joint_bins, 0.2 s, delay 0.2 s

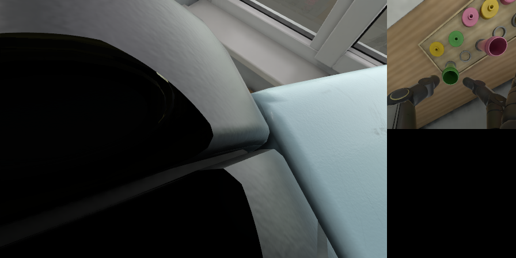R joints 46 67 10 59 -11 55 -66, 717 -580 118, 1 0 -100, 86 51 1, 48, tips 0 -37 176, 30 125 157, 0 34 178, -30 125 157. Torso joints 624. Base. Camera 422 -352 689, 39 20 -90, 43 -90 -2

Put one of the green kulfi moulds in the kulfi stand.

128 129 128 128 128 127 128 57 128 130 128 128 128 128 128 126 128 128 128 128 128 128 128 128
